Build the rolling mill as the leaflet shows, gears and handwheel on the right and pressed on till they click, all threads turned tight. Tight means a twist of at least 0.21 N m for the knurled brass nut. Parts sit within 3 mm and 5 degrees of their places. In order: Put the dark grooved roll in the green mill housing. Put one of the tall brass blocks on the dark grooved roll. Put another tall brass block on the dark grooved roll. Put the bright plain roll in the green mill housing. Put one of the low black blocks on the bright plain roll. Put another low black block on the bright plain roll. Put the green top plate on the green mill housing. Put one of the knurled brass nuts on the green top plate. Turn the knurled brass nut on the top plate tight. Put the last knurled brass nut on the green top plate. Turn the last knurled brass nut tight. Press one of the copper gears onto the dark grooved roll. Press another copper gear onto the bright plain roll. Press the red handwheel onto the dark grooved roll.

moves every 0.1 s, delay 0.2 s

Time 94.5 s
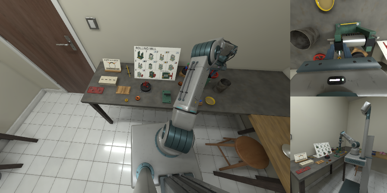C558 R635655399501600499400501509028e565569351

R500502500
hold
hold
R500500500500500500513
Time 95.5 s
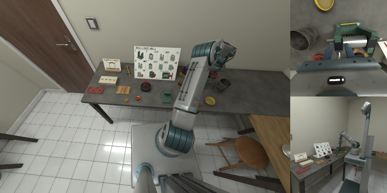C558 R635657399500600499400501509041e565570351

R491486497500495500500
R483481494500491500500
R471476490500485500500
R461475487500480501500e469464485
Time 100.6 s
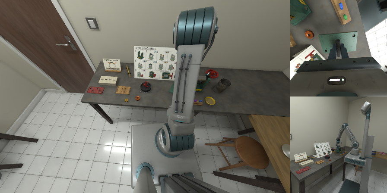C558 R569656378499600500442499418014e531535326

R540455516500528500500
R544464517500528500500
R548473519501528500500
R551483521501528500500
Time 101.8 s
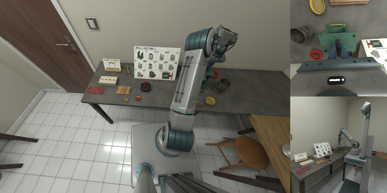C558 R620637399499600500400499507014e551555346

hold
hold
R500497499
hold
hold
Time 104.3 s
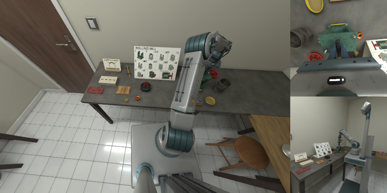C558 R622648400500600500400500509014e554561349

hold
R499503500500500500516
hold
hold
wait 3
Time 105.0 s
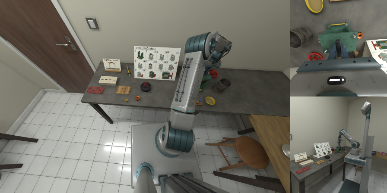C558 R622648400500600500400500509015e554561350

R501497499
R501493499
R500485499
R499476500
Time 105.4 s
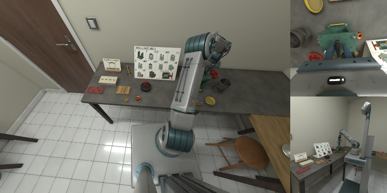C558 R621649400500600500400500509030e554561349

R494470499e492488494
R486470496e485484492
R473479493500500500516
R460491490
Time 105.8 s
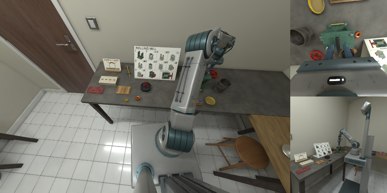C558 R620639399500600500400500509030e551556346

R449503487
R442512486
R439517485e461482483
R438518485e462485483
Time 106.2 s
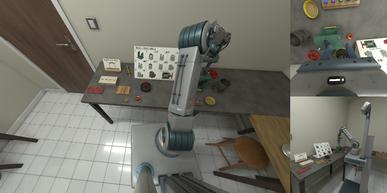C558 R605635396500600500400500509046e541548341

R437518485e465486482
R438517484e469487481
R438518484500500501500e471490481
R438518485e472492482
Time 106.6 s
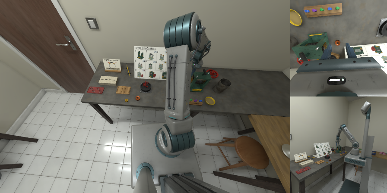C558 R580643390501600500400501509046e525541334

R438518485e472494482
R438518485
R438518484
R438517485
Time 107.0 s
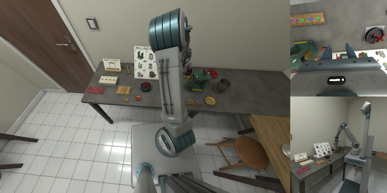C558 R554650383500600500400500510046e513537326

R438517485
R437518485e470504487
R438518484e469507487
R438518484e470508487
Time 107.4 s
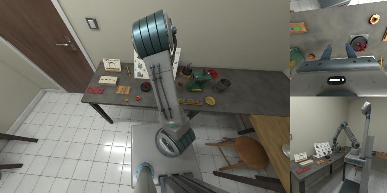C558 R524658376500600500400500510046e499537318

R438517484e471509487
R438517485e470511487
R438518485e469513487
R438518484e469515486
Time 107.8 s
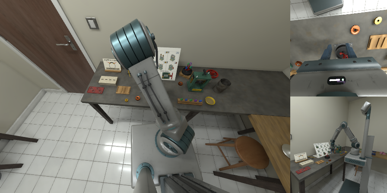C558 R498666370501600500400501510046e486541312

R440518484500501501500e469517486
R443520485
R452521488
R464521491
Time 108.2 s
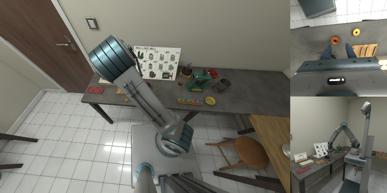C558 R473674364500600500401500510046e473548306

R477518495
R489514497
R496508500
R500503500
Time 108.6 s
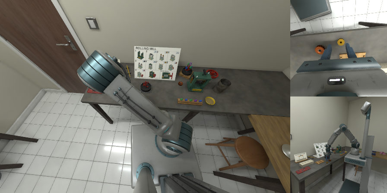C558 R459682361500600500401500510046e466554305

hold
hold
hold
hold
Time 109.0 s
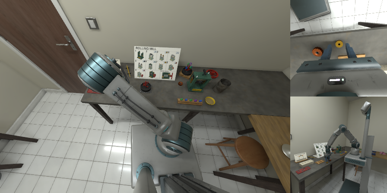C558 R459684360500600500401500510046e466555306

hold
R501500501
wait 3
R500503501
R500506502
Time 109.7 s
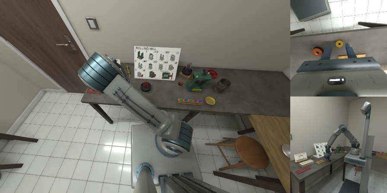C558 R459684361500600500401500510046e466555306

R499511503
R499515503
R500518503
R500517502
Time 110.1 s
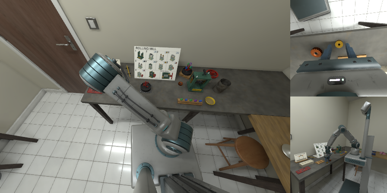C558 R459687362500600500401500510046e465557308

R500513501
R500508500
R500504500
hold
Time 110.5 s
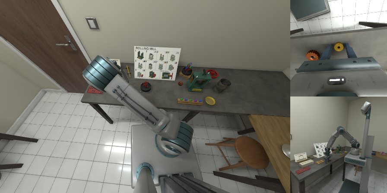C558 R459694362500600500401500510046e464561312

R500500500
R500500500500500500460
R500500500500500500460
R500500500500500500460
R500500500500500500490
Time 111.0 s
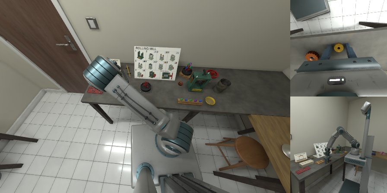C558 R459694362500600500401500510044e464562312

R500500500500500500490
R500500500500500500490
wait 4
R501496500
R504492501500499500500
R512486503500496500500e507490499
R522482505500492500500e514485502
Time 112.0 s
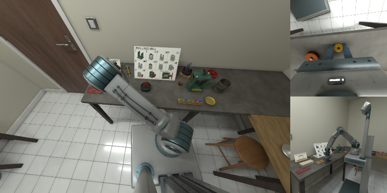C558 R459693362500600500401500510029e464561312

R535478508500487500500e524479508
R547477510500484500500
R554477513500481500500
R558477514500479499500
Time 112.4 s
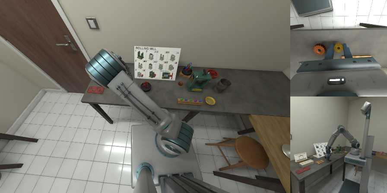C558 R470685365500600500400500496029e474552315

R560477514500478499500
R561477514500478499500e540481511
R561478514500479500500e539483509
R560478513500479499500
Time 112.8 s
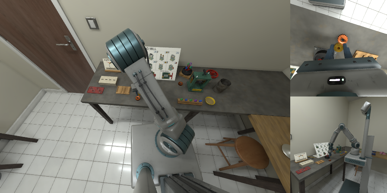C558 R494676370500600500406500466029e492543321

R561478514500478499500
R561478514500478499500
R561478514500479500500
R560477513500479500500
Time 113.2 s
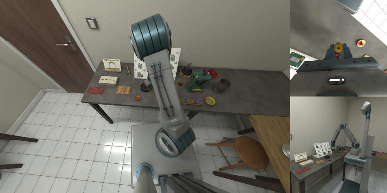C558 R516668375500600500419500442029e504538323

R560477514500478499500
R560478514500478499500e529497502
R560478514500478499500e528499503
R560477513500479499500e529500503
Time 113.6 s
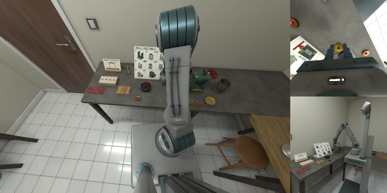C558 R544657381500600500444500417029e523534324

R561477513500479499500e530502504
R560478514500478500500e530504506
R560478514500478500500e530506507
R560478513501479500500e530508507
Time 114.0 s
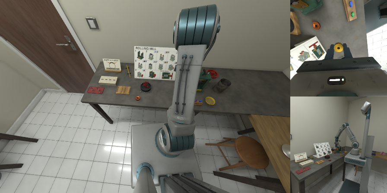C558 R570648386500600499472499404029e536535326

R557481512501480499500
R553484512500481499500
R542491510500484500500
R531498507500488500500
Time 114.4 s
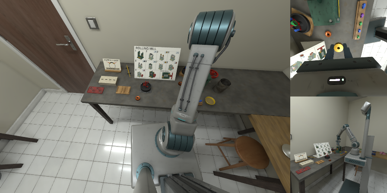C558 R594639392500600500502500400029e548539330

R518503504
R508505502500497499500
hold
R501501500
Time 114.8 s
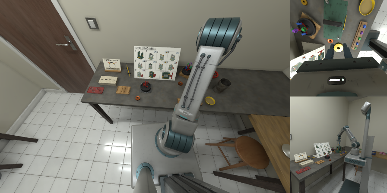C558 R606639394500600500516500401029e554542333

hold
hold
hold
R500502500
R501505500
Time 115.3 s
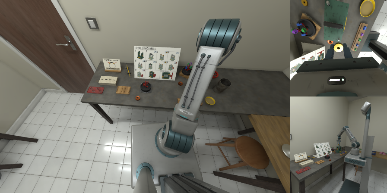C558 R606639394500600500517500401029e554543333

R503508500
R504510500
R503513500
R501515500
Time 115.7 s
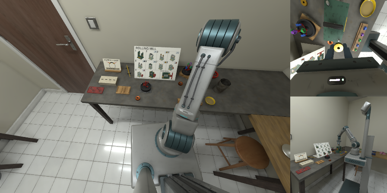C558 R607641394500600500517500401029e555543333

R500515501
R500514501
R500510500
R500505500
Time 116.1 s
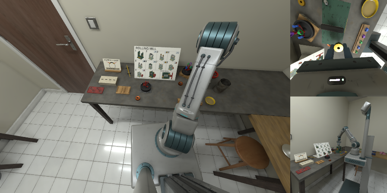C558 R608648395500600500517500401029e557546336

R500503500
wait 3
R500502500
R501502500
R502502500
R502502499
R502502498
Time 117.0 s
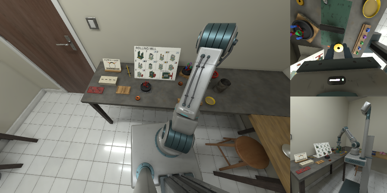C558 R608649395500600500517500401029e557547336

R501502498
R500502498
R499502498
hold
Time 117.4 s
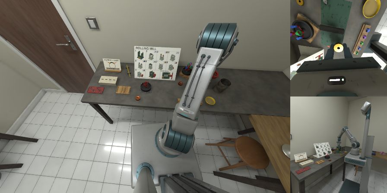C558 R608649394500600500517500401029e557546336

hold
hold
hold
hold
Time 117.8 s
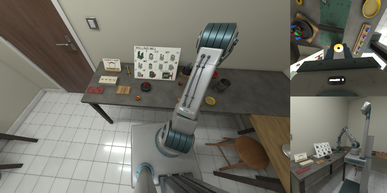C558 R607650394500600500517500401029e557546336

hold
R500500499
R500501500
R500502500
R500502500
R499502500
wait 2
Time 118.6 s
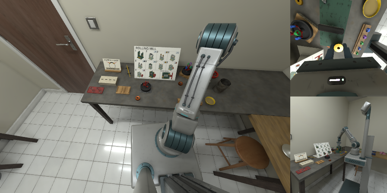C558 R607651394500600500517500401029e557547336

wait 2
R500501501
R500502501500504500500
R500502500500525501500e492503506
R499500500501547501500
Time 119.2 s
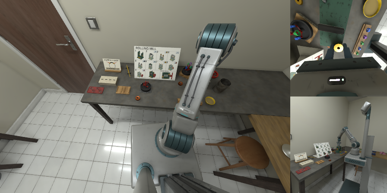C558 R607652394500600499515499401029e557547337

R499500500501559500500
R499501499501562500500
R499501499500562500500e482507512
R499501498500562501500
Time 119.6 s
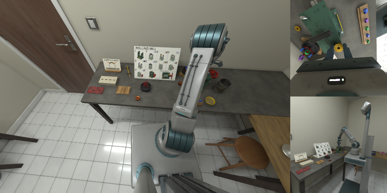C558 R607652394500600500442500418029e551549340

R498501498500562501500
R498501497500563501500e483511512
R498501497500563501500
R497501497500562501500
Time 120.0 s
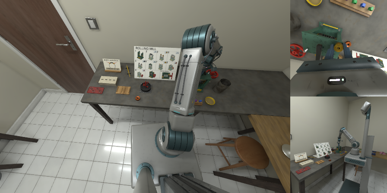C558 R608652395500600500401501483029e546552344

R497501497500562501500
R496502497499562502500e484515513
R496502497499562502500e485516513
R496502497500562502500e486516511
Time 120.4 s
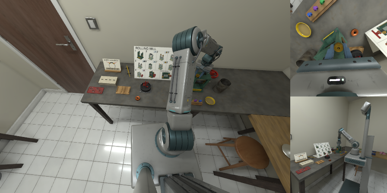C558 R608652395501600501433500574029e538558350

R496502498500562501500e487516510
R496502498500562501500e488516510
R495502498500562502500e489516510
R495502498500562502500e489516510
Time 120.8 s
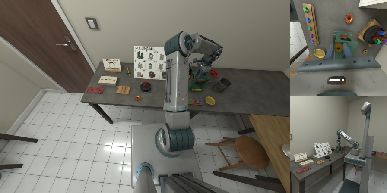C558 R608651394501600500505500600029e534563353

R496502499500562501500e490516509
R496502499500562501500e491516508
R496502499500562501500e491517508
R496503499500562501500e492516507
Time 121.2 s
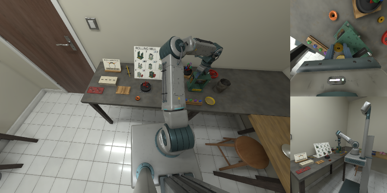C558 R608652394501600500581499558029e530569357

R497503500500562501500e493517507
R497503500500562501500
R497503500500562501500
R497503500500558501500e495515505
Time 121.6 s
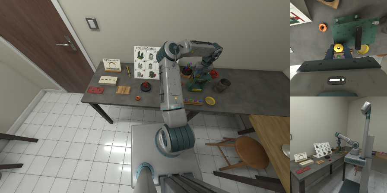C558 R608651394501600500596499473029e527576360

R498503500500538501500
hold
R498503499
R498503499500500501500
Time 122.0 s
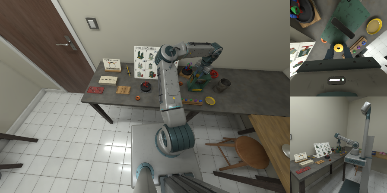C558 R608651394501600500559499419029e525581362

hold
R498503499500496501510
R498503499500476501500
R499502500500454501500e503491497
R500499500500443500500
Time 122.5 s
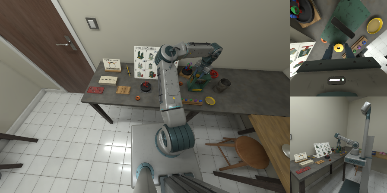C558 R607652394500600500568500427039e525580362

R500500500500441500500
R500500499500441500500e506485494
R501500499500441500500
R500500500500441500500
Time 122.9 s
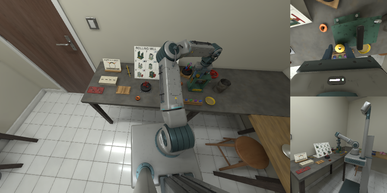C558 R607652394500600500600500502039e527575360

R500499501500441500500e507486493
R500499500500441500500
R500500500500441500500
R500499500500441500500e509485492
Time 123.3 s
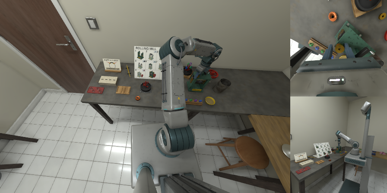C558 R607652394500600500572500569039e529570358

R500499500500442500500
R499500500500442500500
R500500500500441500500e511487491
R501500500500441500500
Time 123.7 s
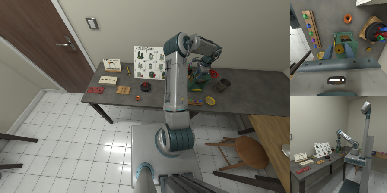C558 R607652394500600500496500600039e533564354

R500500501500441500500
R500499500500441499500e512487490
R500499499500441499500
R500500500500441500500
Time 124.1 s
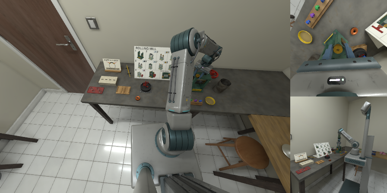C558 R607652394500600500422500563039e539558350

R501499500500442500500e514490490
R501499500500442500500
R499499500500441499500
R500500500500441499500
